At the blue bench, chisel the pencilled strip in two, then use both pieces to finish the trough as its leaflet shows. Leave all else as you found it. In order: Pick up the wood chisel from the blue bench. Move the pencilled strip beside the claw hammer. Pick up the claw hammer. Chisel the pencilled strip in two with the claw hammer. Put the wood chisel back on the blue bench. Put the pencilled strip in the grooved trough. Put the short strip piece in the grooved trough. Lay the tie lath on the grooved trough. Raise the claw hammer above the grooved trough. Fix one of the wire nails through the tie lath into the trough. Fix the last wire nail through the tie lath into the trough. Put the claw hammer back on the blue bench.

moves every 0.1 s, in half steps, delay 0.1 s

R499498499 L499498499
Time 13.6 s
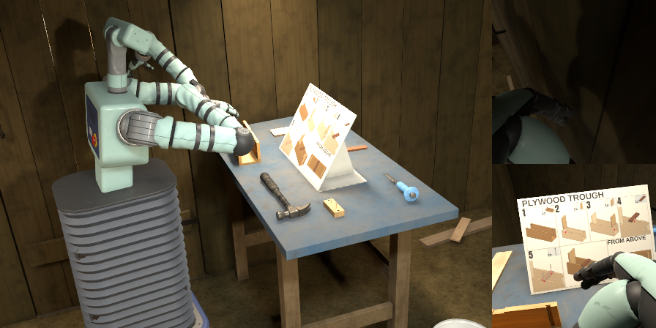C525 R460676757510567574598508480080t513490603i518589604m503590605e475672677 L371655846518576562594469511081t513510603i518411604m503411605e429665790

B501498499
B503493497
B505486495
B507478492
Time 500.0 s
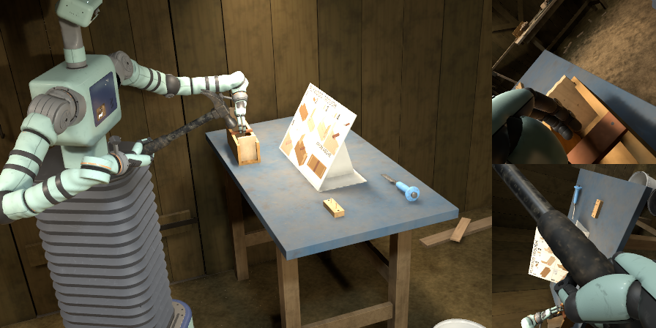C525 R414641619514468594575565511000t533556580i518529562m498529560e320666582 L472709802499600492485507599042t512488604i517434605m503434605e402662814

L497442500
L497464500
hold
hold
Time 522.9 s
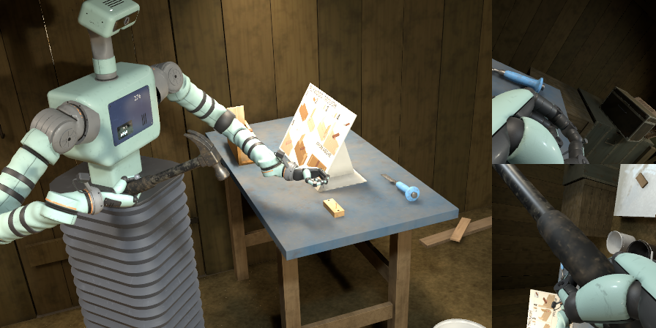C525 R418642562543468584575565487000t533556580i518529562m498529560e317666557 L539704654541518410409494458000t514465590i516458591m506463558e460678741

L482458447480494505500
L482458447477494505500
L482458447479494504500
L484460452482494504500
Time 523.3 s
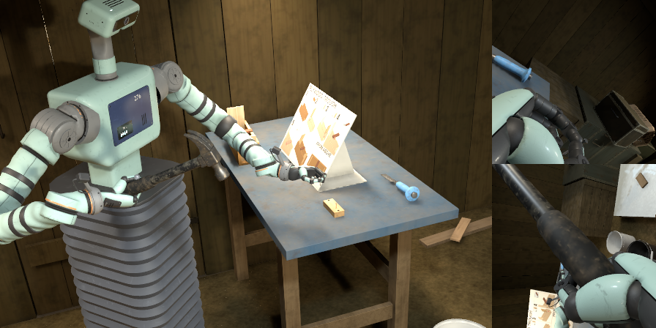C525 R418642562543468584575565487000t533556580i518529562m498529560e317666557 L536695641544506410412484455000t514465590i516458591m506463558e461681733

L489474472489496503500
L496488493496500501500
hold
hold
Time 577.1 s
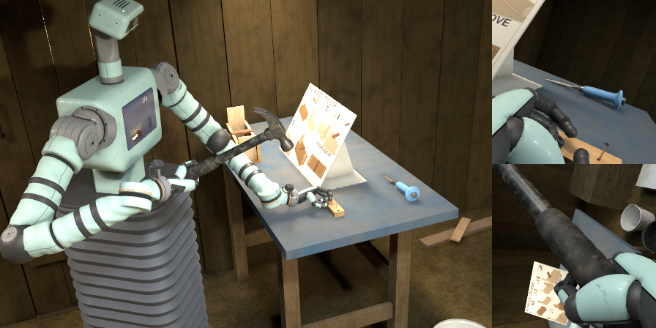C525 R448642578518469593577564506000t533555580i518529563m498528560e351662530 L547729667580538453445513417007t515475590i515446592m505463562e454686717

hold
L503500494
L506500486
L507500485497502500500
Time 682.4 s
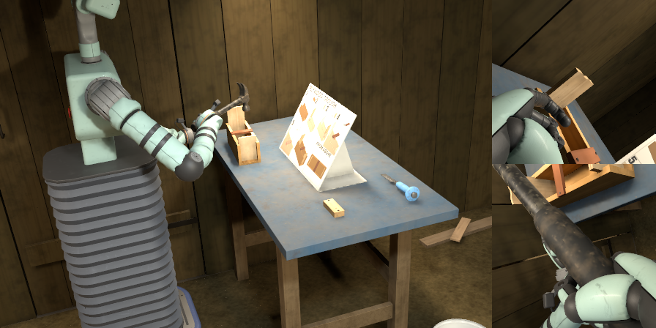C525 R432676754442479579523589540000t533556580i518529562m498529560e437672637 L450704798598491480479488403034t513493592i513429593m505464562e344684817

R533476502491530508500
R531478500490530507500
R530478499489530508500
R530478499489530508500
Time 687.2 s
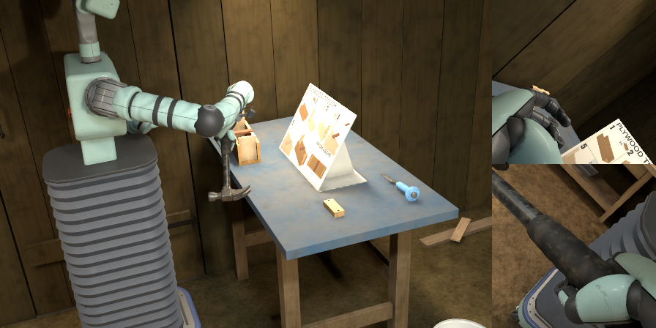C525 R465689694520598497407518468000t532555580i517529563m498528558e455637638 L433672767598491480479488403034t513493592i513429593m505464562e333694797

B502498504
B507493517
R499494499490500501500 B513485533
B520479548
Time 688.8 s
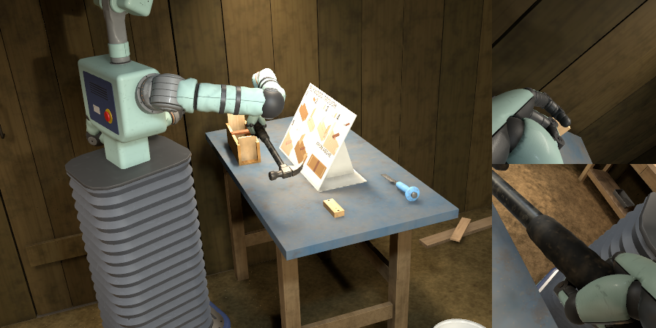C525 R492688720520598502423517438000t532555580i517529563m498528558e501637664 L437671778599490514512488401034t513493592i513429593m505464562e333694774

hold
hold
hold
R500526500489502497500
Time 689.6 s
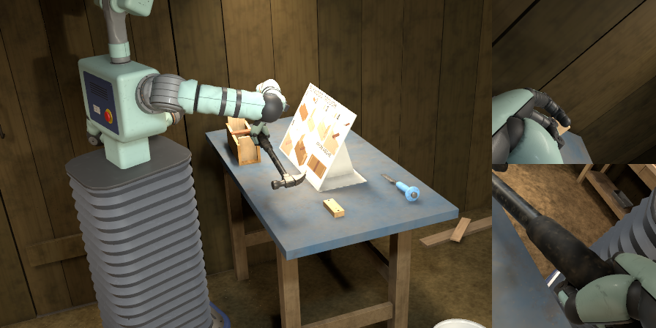C525 R494700720519598498422514439000t532555580i517529563m498528558e499642667 L438672778599491514513488401034t513493592i513429593m505464562e333694774

R507574502486502494500
R508572503486502494500
R508568503487502496500e473542529
R504548501489502497500e477534519
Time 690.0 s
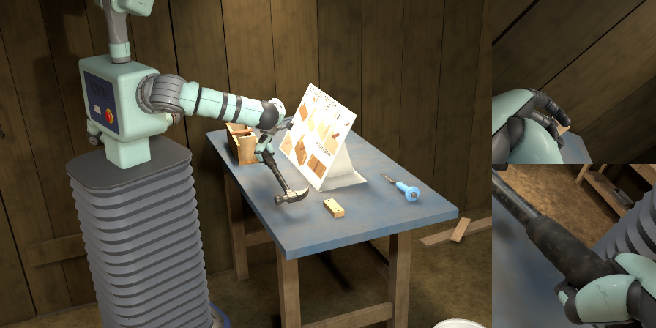C525 R497718721520598492421512440000t532555580i517529563m498528558e496651674 L438672778599491514513488401034t513493592i513429593m505464562e333694774

R497526500e486514511
R497516500e490504510
R497516500e489504511
R496516499e489504511
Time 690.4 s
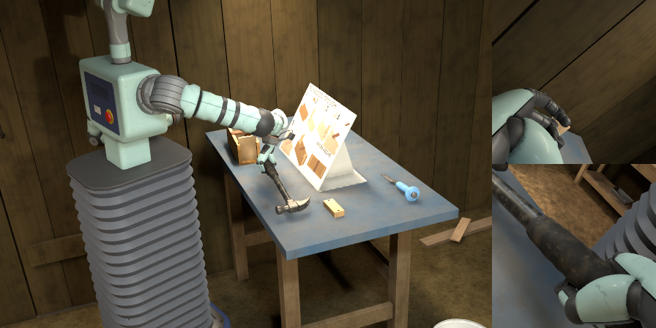C525 R498727721520597490420511441000t532555580i517529563m498528558e492657676 L438672778599491514512488401034t513493592i513429593m505464562e333695774

R496512499e490502510
R497506500e491500508
Re494496508
Re500492506
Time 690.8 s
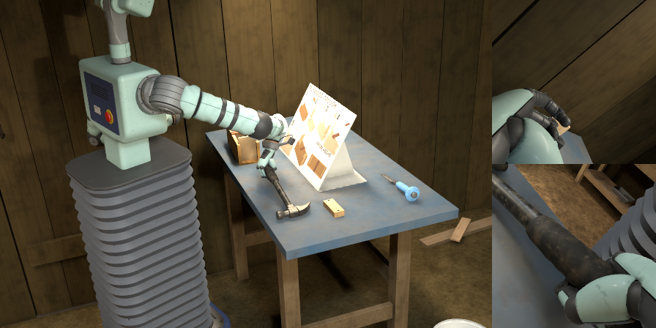C525 R498732721520597490420511441000t532555580i517529563m498528558e491659677 L438672778599491514512488401034t513493592i513429593m505464562e333695774

Re500492506
Re500492506
Re500492506
Rt500494507i500499505m501498506e500492506
Rt502477517i500500506m502502511e500492506
Rt501471517i501501507m504502511e500492506
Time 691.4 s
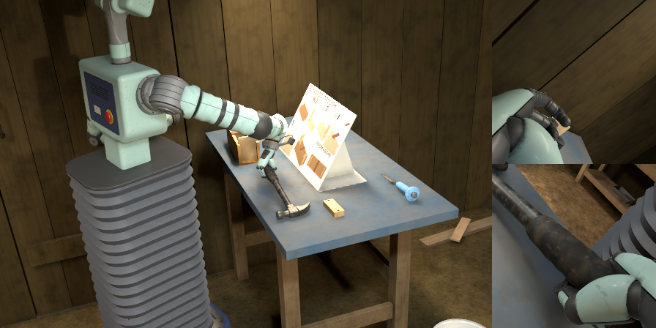C525 R498732721521597490420511441000t533553582i517528564m498528559e491659677 L438672778599491514512488401034t513493592i513429593m505464562e333695774

Rt496468514i500501507m505504512e499492504
Rt492465508i500500506m503505511e500494500
R500500500504500501500t492479505i499499504m501503509e500494497
R499500499t497501503i499497503m500501506
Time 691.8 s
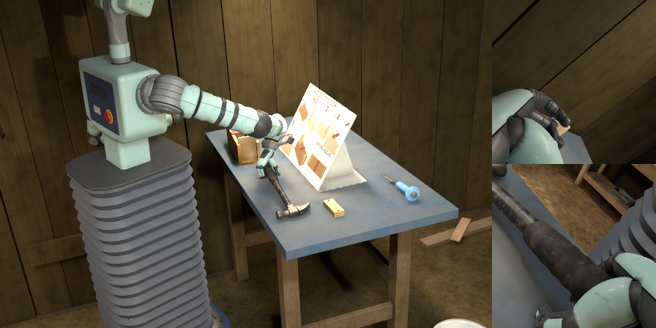C525 R498731721521597488420510441001t531517602i518529574m503531575e491659678 L438672778599491514512488401034t513493592i513429593m505464562e333695774

Rt500514501i499496501m500499505
Rt501515500i499495500m500499505
Rt497514499i499496501m500500505
Rt490513499i500498503m500501505
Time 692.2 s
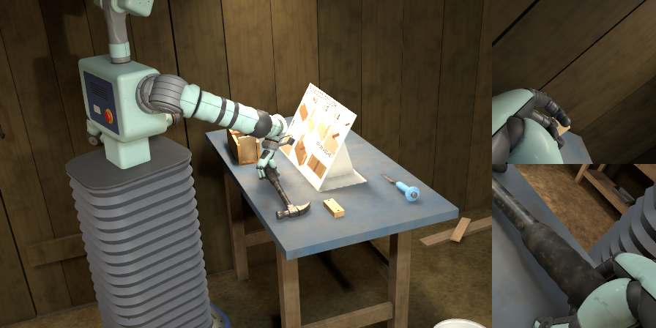C525 R498732721521597490420511441000t528518604i517526578m503532583e491658678 L438672778599491514512488401034t513493592i513429593m505464562e333694774

Rt487513498i500500504m501501505
Rt487510497i501502505m501501505
Rt487508497i500502505m501501505
Rt490505497i500501504m500502505
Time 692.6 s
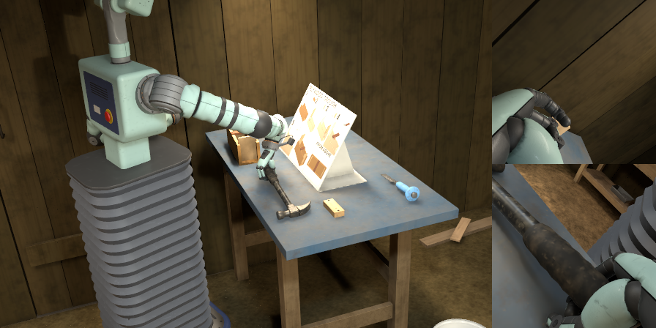C525 R498732721520597490419511442000t518527604i517529585m504533589e491658678 L438672778599491514512488401034t513493592i513429593m505464562e333694774

Rt491493500i500503506m500512509
Rt491487499i500513510m500515510
Rt492489498i499514509m501515509
Rt496490499i499515508m499515506
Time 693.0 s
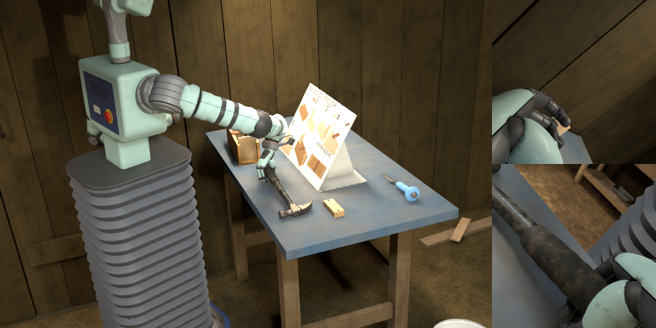C525 R498732721521597490420511441003t507522603i517534593m505542599e491658678 L438672778599491514512488401034t513493592i513429593m505464562e333694774

Rt502493501i500516506m499513504
Rt506499503i501517505m499509502
Rt506503502i502517503
Rt506508502i502518502
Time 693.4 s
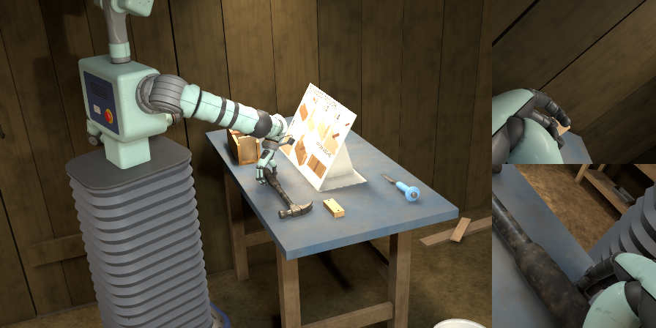C525 R498732721521597490420511441033t505512603i516556603m504558605e491658678 L438672778599491514512488401034t513493592i513429593m505464562e333694774

Rt506512500i500512501
Rt507515499i499498500
Rt506515498i498490500
Rt504511498i499489500
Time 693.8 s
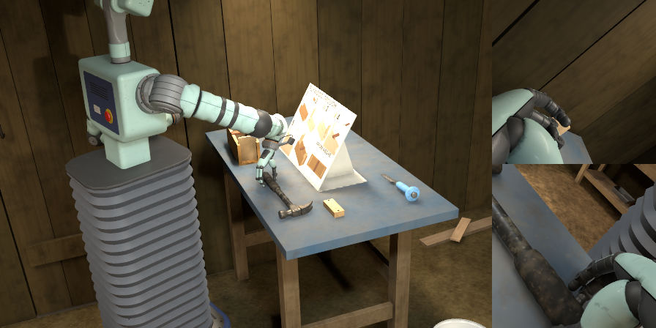C525 R498732721521597490420511441033t512520605i517571605m504560605e491658678 L438672779599491514512488401034t513493592i513429593m505464562e333694774

Rt502506498i499493500m499498499
Rt497491500i500514499m500513500
Rt494477499i500518499m500515501
Rt494475498i501518498m501515500
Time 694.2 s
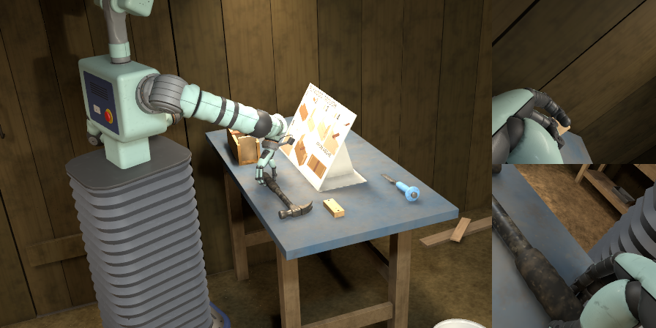C525 R498732721521597490420511441032t514521605i516567605m503563605e491658678 L438672778599491514512488401034t513493592i513429593m505464562e333694774

Rt495482498i501506499m500508499
Rt498497500i501497501m500502499
Rt499504500i501494501
Rt500505501m500499500
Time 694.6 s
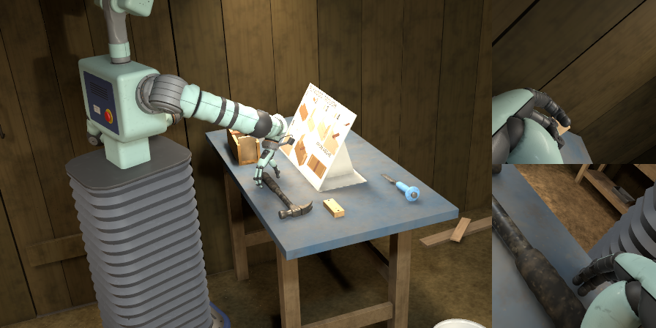C525 R498732721521597490420511441069t508498603i517581604m504578605e491658678 L438672778599491514512488401034t513493592i513429593m505464562e333694774

Rm500499500
hold
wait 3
R500496503
hold
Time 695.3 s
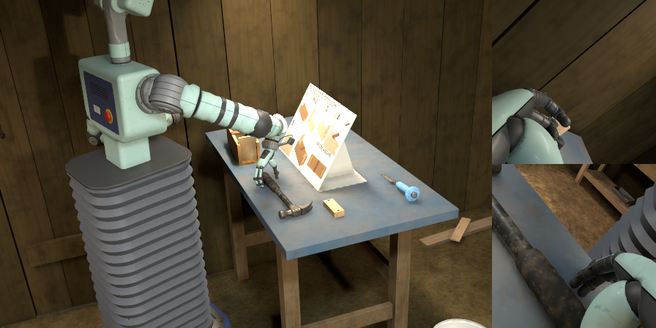C525 R498732721521597490420511441061t508503604i518577605m504577605e491658678 L438672778599491514512488401034t513493592i513429593m505464562e333694774

R500498500
hold
hold
R497460497
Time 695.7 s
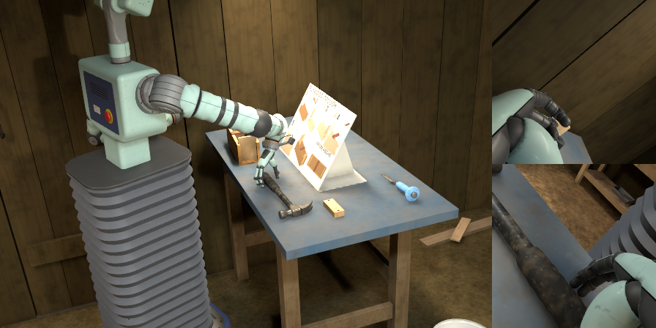C525 R498732722521597490420511441061t508503604i518577605m504577605e491658678 L438672778599491514512488401034t513493592i513429593m505464562e333694774

R497426497
R494416494
R492416491
R486418483
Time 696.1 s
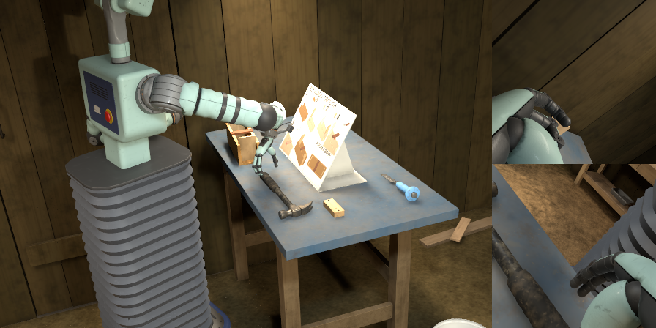C525 R498717721521597491420512441061t508503604i518577605m504577605e495651675 L438672778599491514512488401034t513493592i513429593m505464562e333694774

R479420473
R475422469e515470461
R472424466
R471426464499500501500
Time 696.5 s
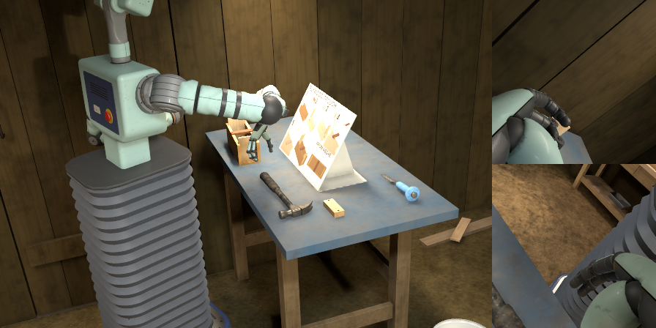C525 R493700715521597491420512441061t508503604i518577605m504577605e499643667 L438672778599491514512488401034t513493592i513429593m505464562e333694774

R474430467
R483456480
R493484493
hold
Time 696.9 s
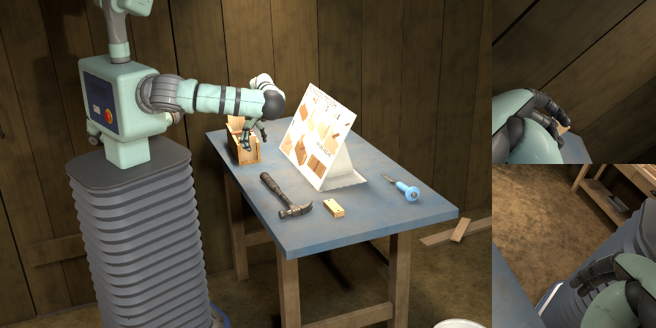C525 R489689710521597491420512441061t508503604i518577605m504577605e501637660 L438672778599491514512488401034t513493592i513429593m505464562e333694774

hold
hold
hold
hold
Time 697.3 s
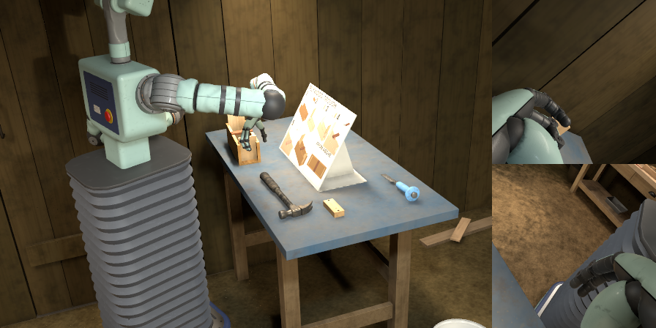C525 R489689710521597490420511441061t508503604i518577605m504577605e501637660 L438672778599491514512488401034t513493592i513429593m505464562e333694774

hold
hold
hold
hold
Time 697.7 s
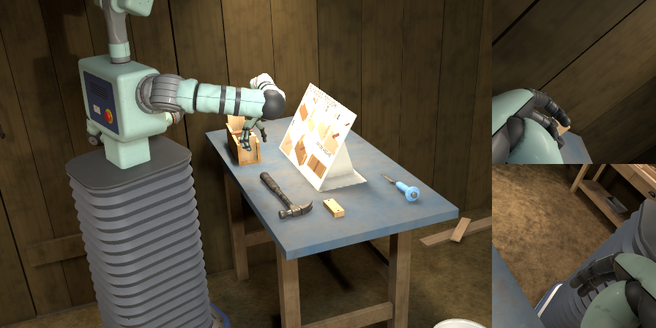C525 R489689710521597490420511441061t508503604i518577605m504577605e501637660 L438672778599491514512488401034t513493592i513429593m505464562e333694774

hold
hold
hold
hold
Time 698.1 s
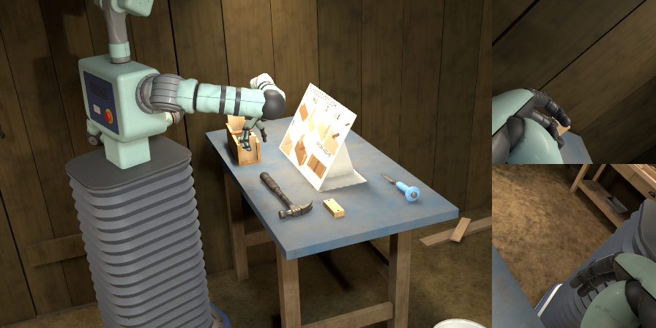C525 R489689710521597490420511441061t508503604i518577605m504577605e501637660 L438672778599491514512488401034t513493592i513429593m505464562e333694774

done
